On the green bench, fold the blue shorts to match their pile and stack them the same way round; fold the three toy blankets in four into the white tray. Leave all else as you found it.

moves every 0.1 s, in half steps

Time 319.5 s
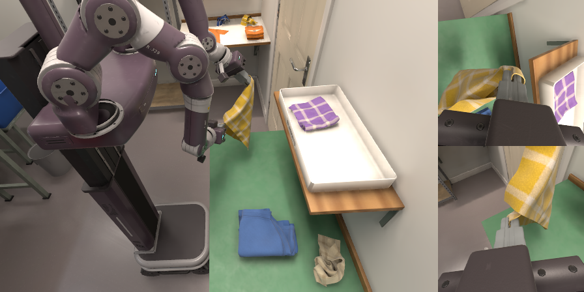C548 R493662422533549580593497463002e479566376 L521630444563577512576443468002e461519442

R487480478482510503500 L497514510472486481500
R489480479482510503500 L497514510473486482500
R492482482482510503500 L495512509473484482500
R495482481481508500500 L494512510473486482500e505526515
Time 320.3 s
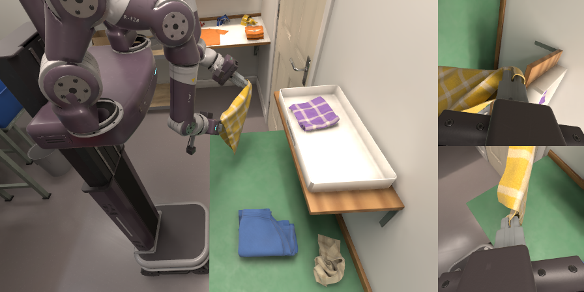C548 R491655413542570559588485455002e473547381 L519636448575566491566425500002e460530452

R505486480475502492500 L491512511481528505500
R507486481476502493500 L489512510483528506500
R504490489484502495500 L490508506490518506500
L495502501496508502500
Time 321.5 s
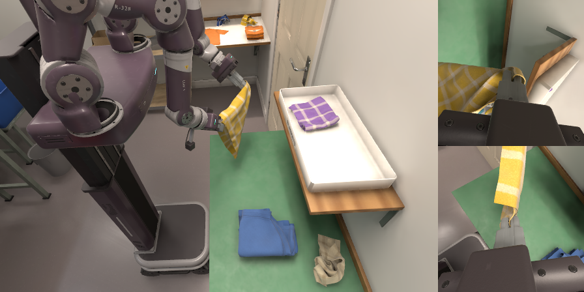C548 R493653410545575548587475457002e469541384 L518638450569567472569427497002e463532462

hold
hold
L498498499
hold
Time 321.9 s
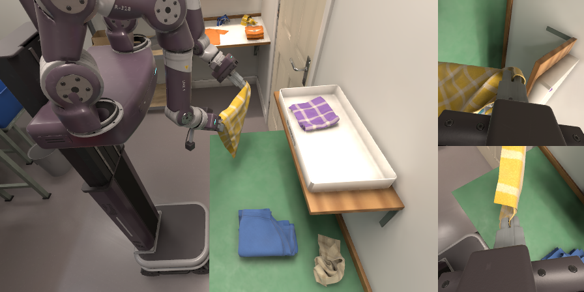C548 R493653410545575548587475457002e469541384 L518638450569567472569427497002e463532462

R500496496494500499500 L497502501495506501500
R503490488485498498500 L494508506487516506500
R506488482479498497500 L489512510480524509500
R508488482476498497500 L488514512480526509500
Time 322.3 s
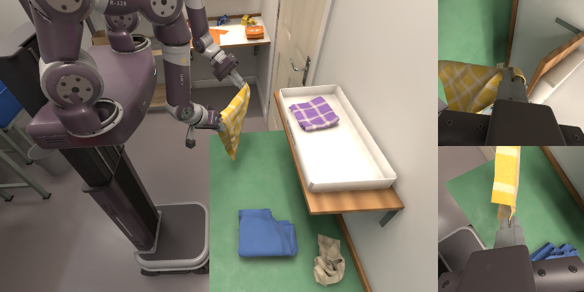C548 R494652408546579542587471460002e468537384 L517640450564566460571430496002e466534469

R512488484474498496500 L487514511480526509500
R512488484474498496500 L486514508479528511500
R512490484474498496500 L485514505479528511500
R515492483474498496500 L485514502479528511500
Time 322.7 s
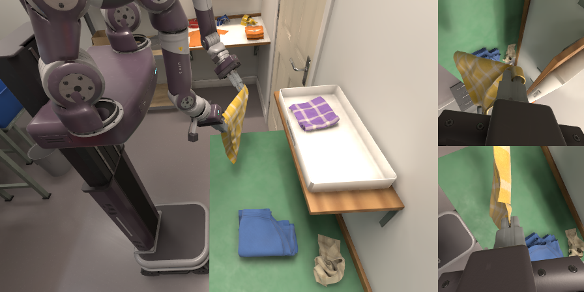C548 R497649405547584526587461469002e466532386 L515643453547562437575435492002e472539480

R514496485476496493500 L486514501478526510500
R515496486481494489500 L486514501478526510500
R519496488483492485500 L484514500480526509500
R522494490483492485500 L482512499480526509500
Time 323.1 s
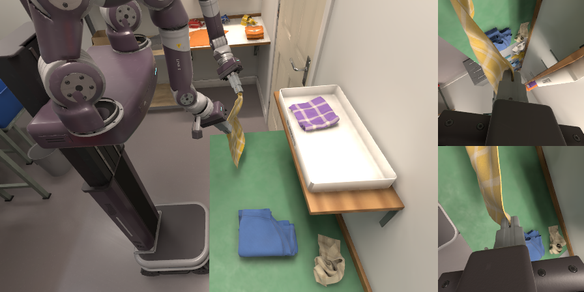C548 R501649402552583517585451480002e465531389 L512646453530554421578438487002e476548487

R524496491481492484500 L482512499479528511500
R527496490482492483500 L484512500479528511500
R528496491484492484500 L484512500479526511500
R528496491484492484500 L483512497480526509500
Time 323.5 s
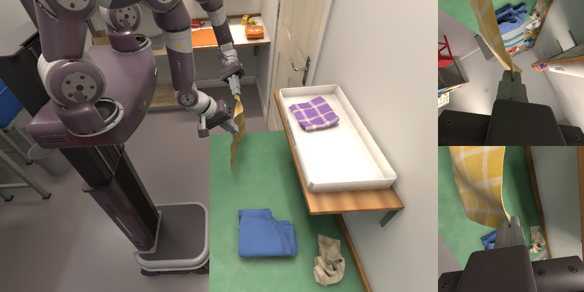C548 R507648401560579510580440491002e467533391 L509649454509542410579442481002e480560491

R523496493487494487500 L484508495484520507500
L490504497492510505500
hold
hold
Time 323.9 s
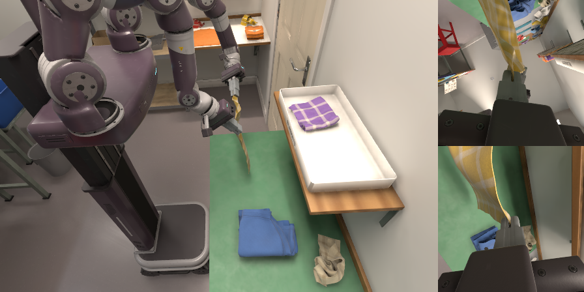C548 R509648401563577508577437496002e467535392 L508650454502537407580443479002e482566492

hold
hold
L499498497
R499498497
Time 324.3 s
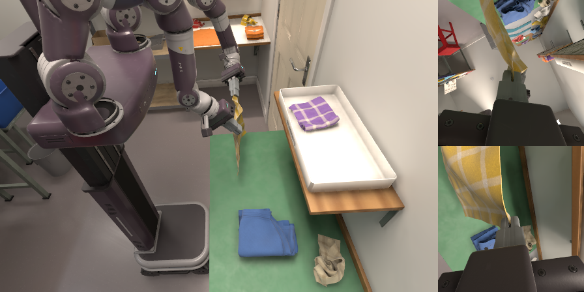C548 R509648401563577508577437496002e467535392 L508650453502537407580443479002e482566492

L499498497
R498498496
hold
hold
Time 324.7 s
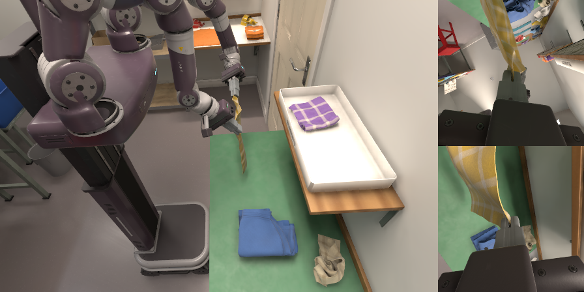C548 R509648400564577508577437495002e467535392 L508650453502537407580443479002e482566492

hold
hold
hold
hold
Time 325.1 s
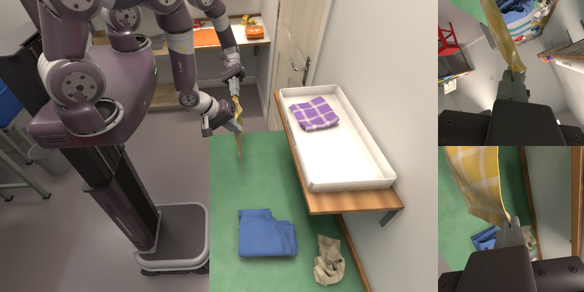C548 R509648400563577508577437495002e467535392 L508650453502537407580443479002e482566492

hold
hold
hold
hold
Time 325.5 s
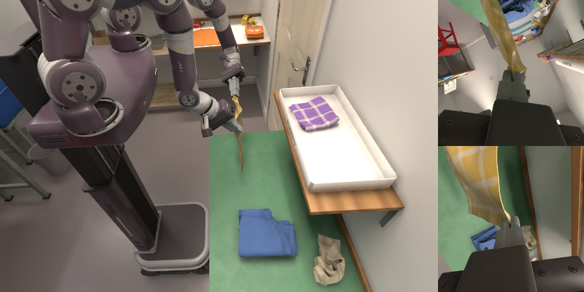C548 R509648400563577508577437495002e467535392 L508650453502537407580443479002e482566492

hold
hold
hold
hold
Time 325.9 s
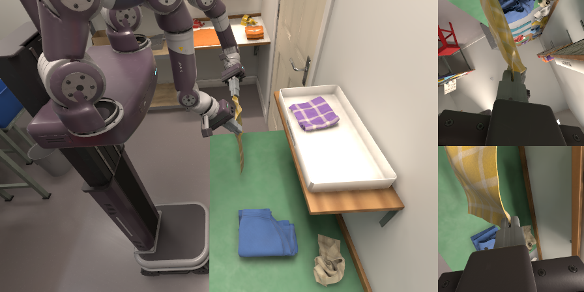C548 R509648400563577508577437495002e467535392 L508650453502537407580443479002e482566492

hold
hold
hold
hold
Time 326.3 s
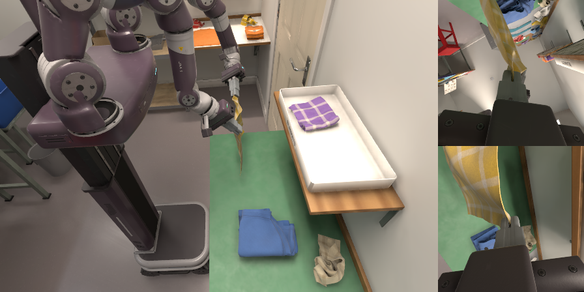C548 R509648400563577508577437495002e467535392 L508650453502537407580443479002e482566492

hold
hold
hold
hold
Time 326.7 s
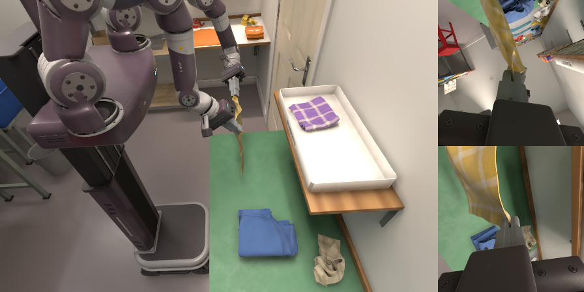C548 R509648400563577508577437495002e467535392 L508650453502537407580443479002e482566492

R498494499499500497500 L498492499501502498500
R496466502499500495500 L496460507500502496500
R496434507497500489500 L495426513500504493500
R495418509496500486500 L493406517499506490500
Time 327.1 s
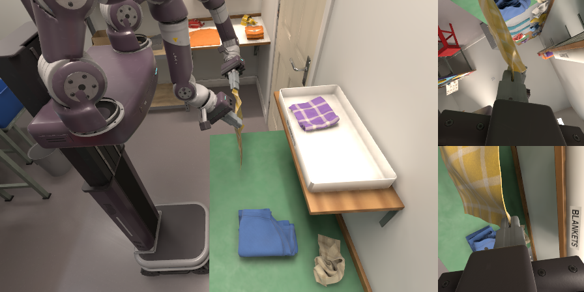C548 R509639402567574507574433496002e464530392 L508641456502538407577440477002e481559492

R492418509496500486500 L493404517500506488500
R494416510498502487500e455442490 L493404517500506488500e488454500
R498422508498502487500 L494410515499506490500
R498450503 L495440509
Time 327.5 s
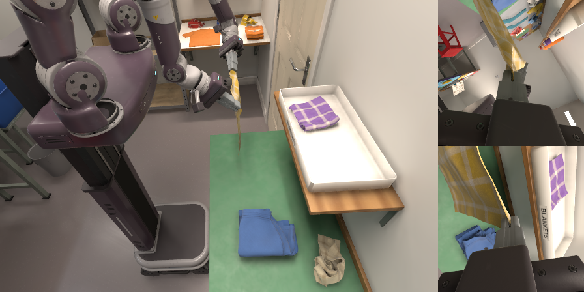C548 R508623404573568506568427497002e456518390 L507622459502538407571435475002e476544492

R498480499 Le502474504
hold
hold
hold
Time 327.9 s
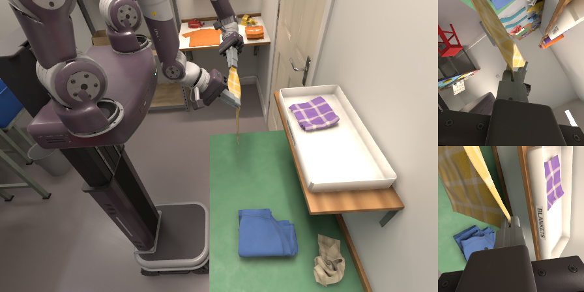C548 R509623404574568505568426497002e455516390 L507621460501537407571435475002e476541492

hold
hold
R497498498
hold
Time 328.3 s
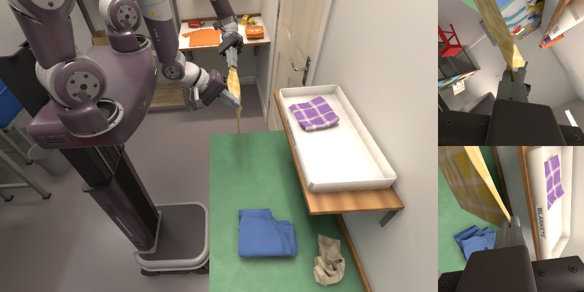C548 R508623404574567505568426497002e454516390 L506621459501537407571435475002e476541492

hold
hold
hold
hold
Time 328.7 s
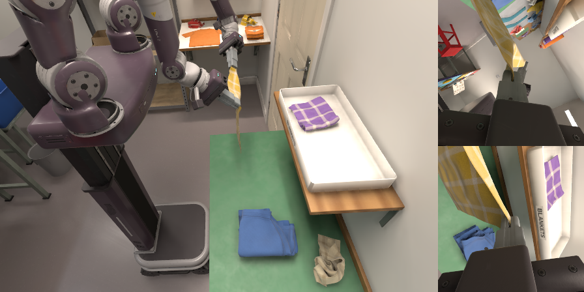C548 R509623404574567505568426497002e454516390 L507621460501537407571435475002e476541492

hold
hold
hold
hold
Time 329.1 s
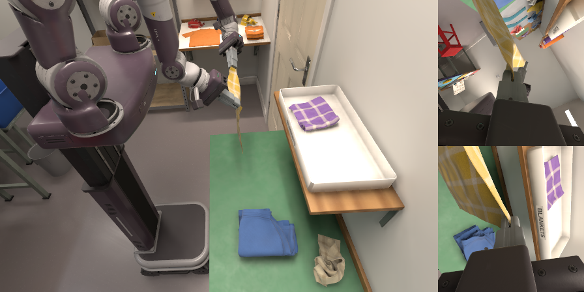C548 R508623404574567505568426497002e454516390 L507621460501537407571435475002e476541492

hold
hold
hold
hold
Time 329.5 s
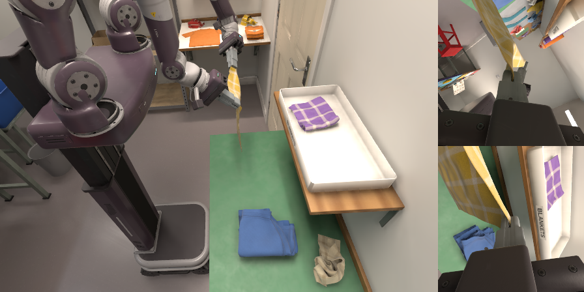C548 R508623404574567505568426497002e454516390 L507621460501537407571435475002e476541492

hold
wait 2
R498502496 L498500499
R498510496e500514500 L498510499e503510502
R498522499e500526500 L497524498e503522502
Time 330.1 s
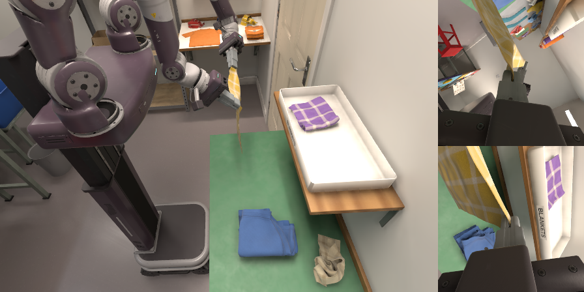C548 R508624404574567505568426497002e455517390 L507622460501537407571434475002e476542492

R498534499e501538505 L498536496e503534502
R497538498e503540507 L499536497e503536502
R498534496e502536504 L498532499e502532501
R498528496e500532500 L497530498e500530500
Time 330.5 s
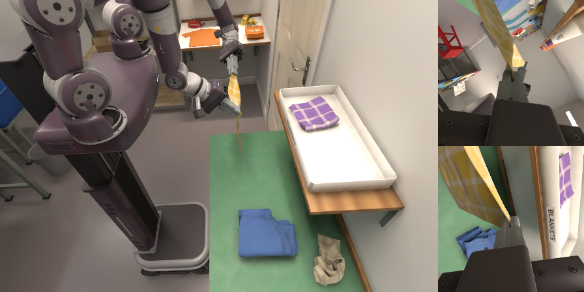C548 R509631404574567505568426497002e455525391 L507630460501537407571434475002e477549493

R498528496e499532502 L497530498e500530500
R497528498e499532502 L498528496e500530500
R498526499e499530502 L498526496e499528497
R498526499e500530500 L497524498e499528497
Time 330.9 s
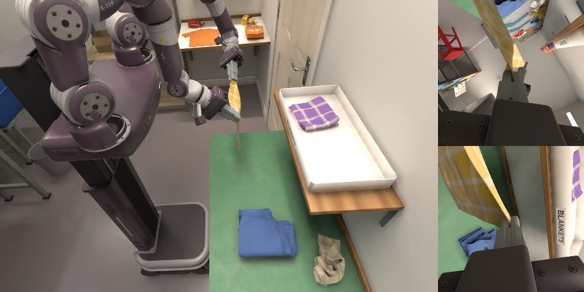C548 R508638404574567505568426497002e455531391 L507636459501537407571435475002e477556493

R498530496e501532503 L498528499e500532500
R498530496e501534503 L498530499e500532500
R499528497e500532500 L499530497e501530498
R498528499e498530499 L498528496e500528500
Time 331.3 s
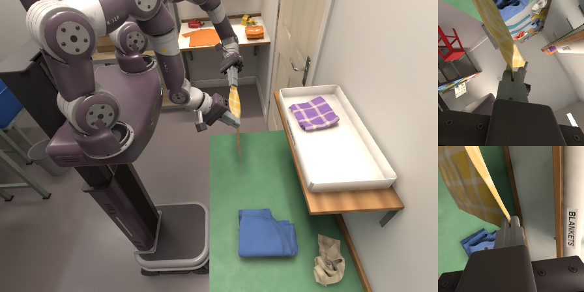C548 R509644404574567505568426497002e455537391 L507643460501537407571435475002e477562493

R497528498e498532499 L497526498e500528500
R497530498e501534503 L497530498e500532500
R498528496e502532501 L498530499e500532500
R499528497e500530500 L499528497e500528500
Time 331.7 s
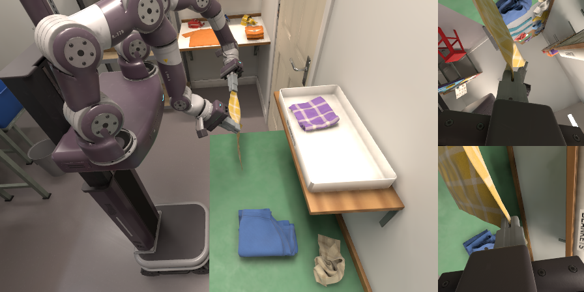C548 R508650404574567505568426497002e455544391 L506649459501537407571435475002e477569493

R498526499e498528499 L498524499e498526499
R498528499e499530502 L497526498e498528499
R497528498e499530502 L497528498e500530500
R498528496e499530502 L499528497e501530498
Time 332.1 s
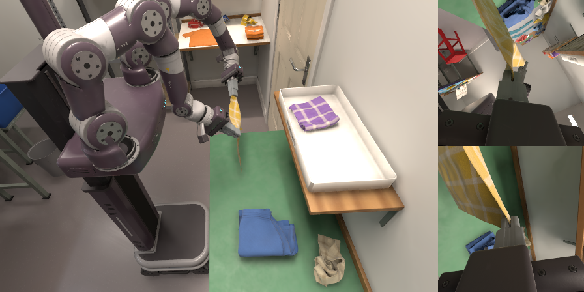C548 R508657404574567505568426497002e455550391 L506655460501537407571435475002e477575493

R499526497e498530499 L499528497e501530498
R499528497e499532502 L498528499e500530500
R497528498e500532500 L497528498e500530500
R497526498e498530499 L497524498e500526500
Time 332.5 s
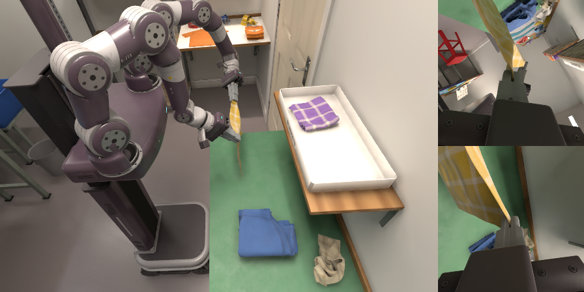C548 R508663404574567505568426497002e455556391 L507662460501537407571435475002e477581493

R498516499e496522495 L497516498e499520497
Re498512496 Le498510496
hold
L499498497
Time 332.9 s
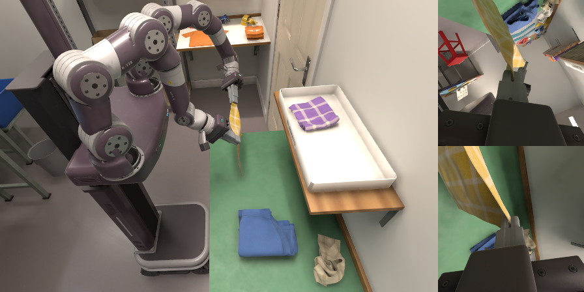C548 R508665404574567505568426497002e454559390 L506664460501537407571435475002e476583493

hold
hold
hold
hold
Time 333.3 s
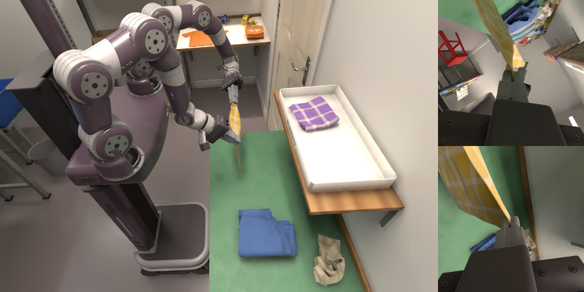C548 R509665404574567505568426497002e454559390 L507664460501537407571435475002e476583492

hold
hold
hold
R466502494499500497500 L466502498501500498500
R440506492 L438506498502500497500
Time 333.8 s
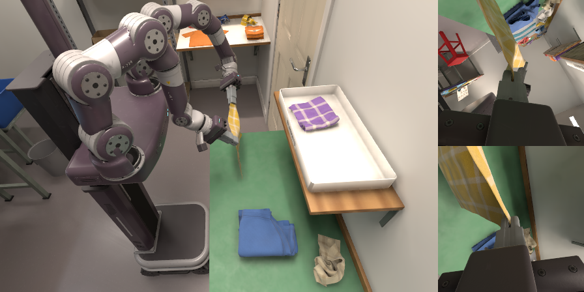C548 R507665404574567505567426497002e453559391 L505664460501537407571434475002e476583493

R447512494 L445510498502502497500
R480518498 L479514499502504497500
R520528498500502500500 L519526500504504498500
R543536498 L545534499505502499500
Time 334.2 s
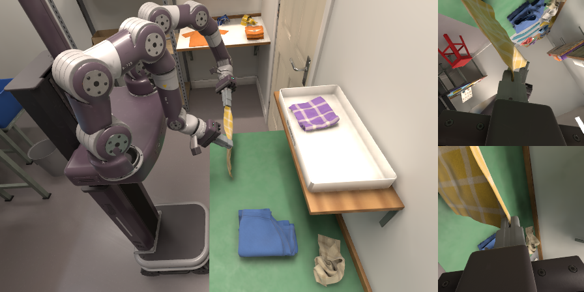C548 R503670403575566504567425497002e452562394 L501669460501539408569433472002e474584494

R552536498 L552534498507500497500
R550530497 L550530497505500496500
R546528497 L547530500507500497500
R541530497 L543530498508500495500
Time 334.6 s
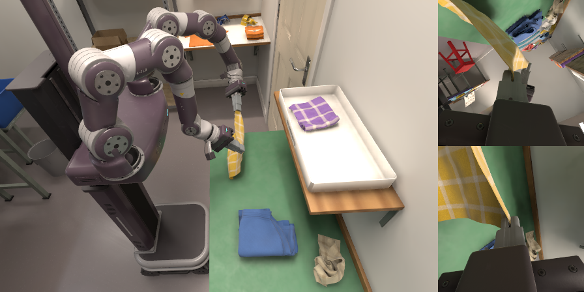C548 R512676403574567504567426497002e461569394 L510675460500542409568433470002e480592492

R542534499 L542534499508500495500
R542536499 L542536499508500495500
R540538498 L542538499507500497500
R539538497 L540538498505500496500
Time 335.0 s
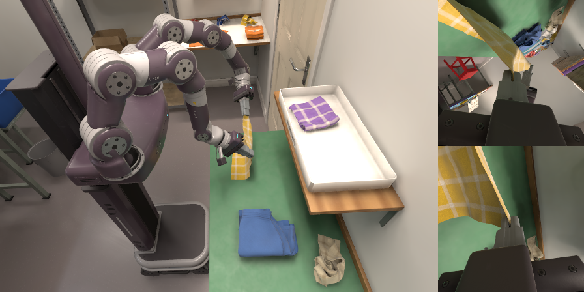C548 R523686403574567504567426497002e468578393 L520684460501546411565433466002e484600491

R539538497 L540540498506502494500
R538538499 L540538498506502494500
R538538499 L539538497508502495500
R538538499 L538538499
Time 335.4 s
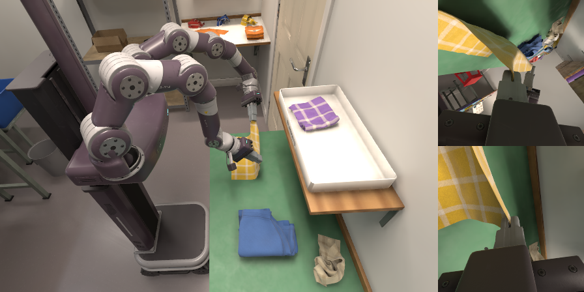C548 R531694404574567504567426497002e474587393 L529692460500550413563432462002e487611489

R539538497 L539538500506500494500
R536536498 L538536499506500494500
R522520499 L523522497
L507508497501500498500
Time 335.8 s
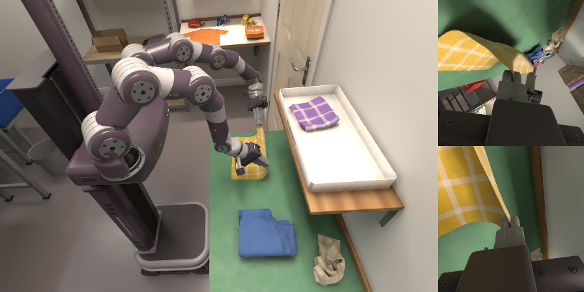C548 R538700404574567504567426497002e478595392 L536699460501552414561432460002e489622487

R497498498 L498498499
hold
hold
hold
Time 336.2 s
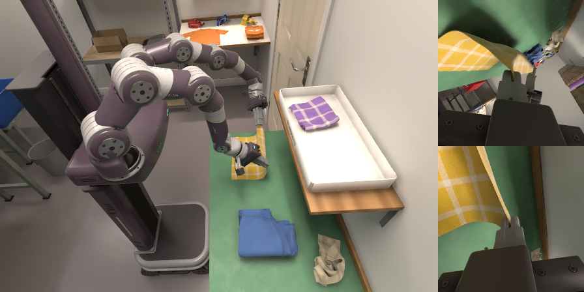C548 R537700404574567504567426497002e478595392 L535699460501552414561432460002e489623487

hold
R498496499
L497496498
Re494504499 Le501498498
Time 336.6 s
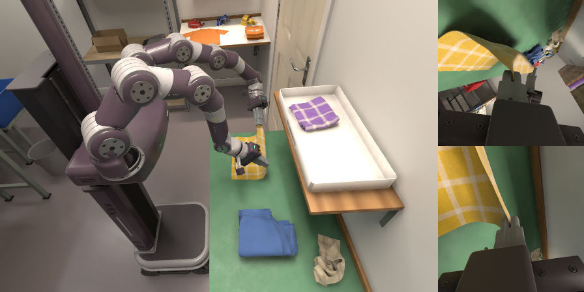C548 R537700404574567504567426497002e478594392 L535699460501552414561432460002e489623487

Re492504498 L498496499e503498499
Re494504499 Le503500499
hold
hold
hold
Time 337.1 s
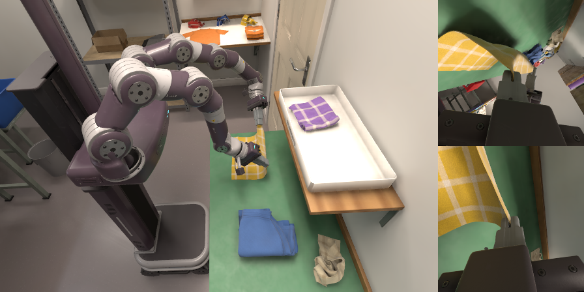C548 R537700404574567504567426497002e477595391 L536698460501552414561432460002e489622487

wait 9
R498496499 L498496496
hold
hold
hold
hold
R498500499
R498510499e500512500 L498508499e500514500
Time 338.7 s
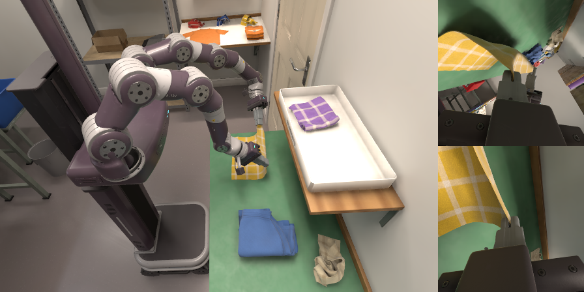C548 R537700404574567504567426497002e477595391 L536698460501552414561432460002e489622487

R498526499e500528500 L498526499e500532500
R498542496e501544498 L497542498e500546500
R499546497e503548499 L499546497e500550500
R498542499e500546500 L499542497e500548500
